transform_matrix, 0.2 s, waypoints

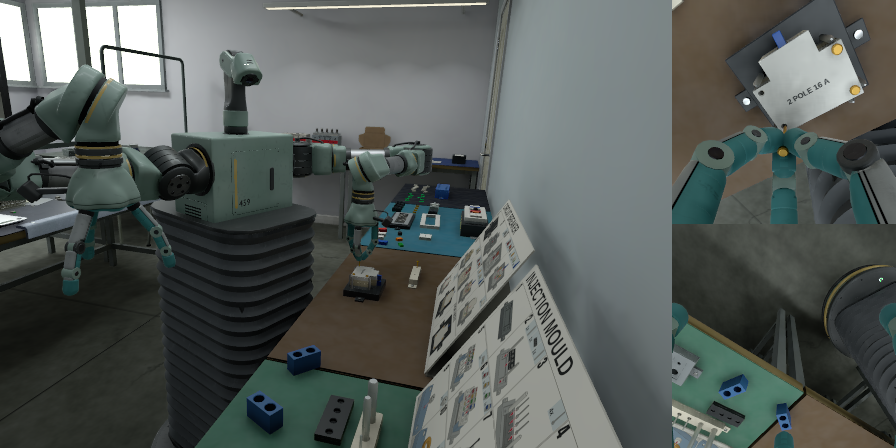R 313 -478 241, 0 0 -100, -49 87 0, 142, tips 0 -82 147, 71 41 147, -71 41 147. L 314 182 88, 0 0 -100, 36 -93 0, 0, tips 0 8 146, 7 -4 147, -6 -3 146. Base. Camera 958 -755 485, -59 76 -26, 78 62 4
right matrix: -0.873 -0.488 0.001 0.313 -0.488 0.873 0.000 -0.478 -0.001 -0.001 -1.000 0.241; gripper: 0.142; thumb: 0.000 -0.082 0.147; index: 0.071 0.041 0.147; middle: -0.071 0.041 0.147
left matrix: 0.932 0.364 0.000 0.314 0.364 -0.932 -0.002 0.182 -0.001 0.002 -1.000 0.088; gripper: 0.000; thumb: 0.000 0.008 0.146; index: 0.007 -0.004 0.147; middle: -0.006 -0.003 0.146
base: 0.000 0.000 0.000

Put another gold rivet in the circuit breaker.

right matrix: -0.873 -0.489 0.004 0.314 -0.489 0.873 -0.001 -0.478 -0.003 -0.003 -1.000 0.241
left matrix: 0.927 0.375 -0.005 0.314 0.375 -0.927 -0.002 0.182 -0.006 0.000 -1.000 0.072; thumb: 0.000 0.004 0.144; index: 0.002 -0.001 0.144; middle: -0.001 -0.001 0.144
